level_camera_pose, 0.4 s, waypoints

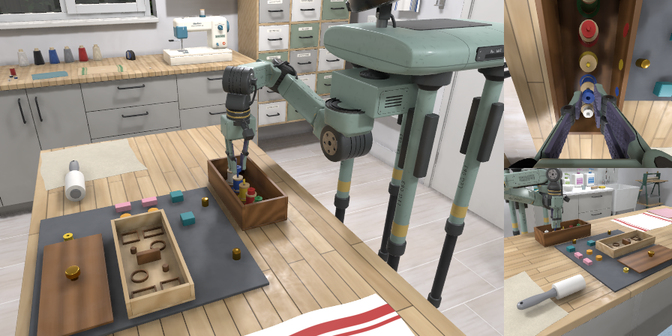R -41 494 1006, -3 100 6, -92 0 -39, 19. Base. Camera 585, 0 45 89, 100 0 0
R490624501497600506408500461019 B500500500

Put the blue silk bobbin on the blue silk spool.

R490626501497600506408500461013
